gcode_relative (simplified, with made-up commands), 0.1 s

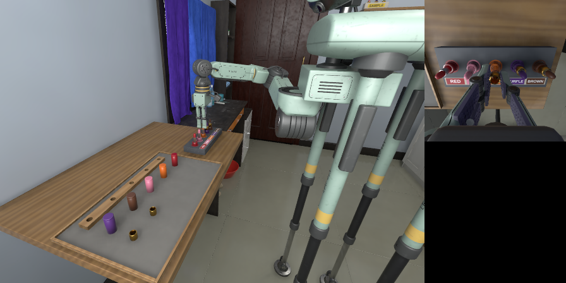R 602 -144 93, 0 0 -100, -5 -100 0, 16. Base. Camera 313 681 419, 25 -87 -43, -96 -29 1

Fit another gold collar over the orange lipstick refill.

G91 G1 X0.0 Y0.0 Z-1.4 A-0.6 B0.3 C0.0 S10.4
